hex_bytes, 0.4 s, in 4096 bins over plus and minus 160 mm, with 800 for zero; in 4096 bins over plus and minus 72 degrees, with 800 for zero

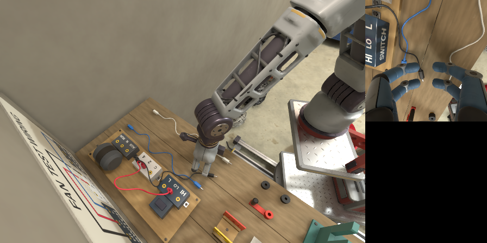R 47 599 258, -5 100 -3, 38 5 92, 23, tips 18 -19 131, 18 20 131, -18 20 131, -18 -20 131. Base. Camera 655, -4 80 60, 100 5 0

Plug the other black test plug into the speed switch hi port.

7AD8128B97C880B845D1A800800800800800800800800800800800800800800800
